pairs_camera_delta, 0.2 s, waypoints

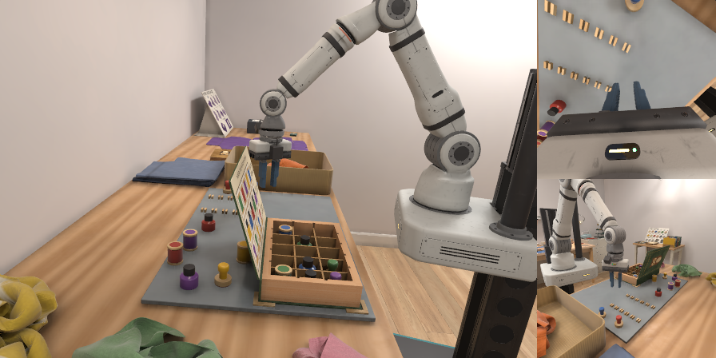R -1 10 1051, -6 96 28, 88 -8 47, 24. Camera 402, 7 -96 -29

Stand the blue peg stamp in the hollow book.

position x=-29 y=-28 z=+89 rotation rx=-0.2 ry=+0.1 rz=+0.2
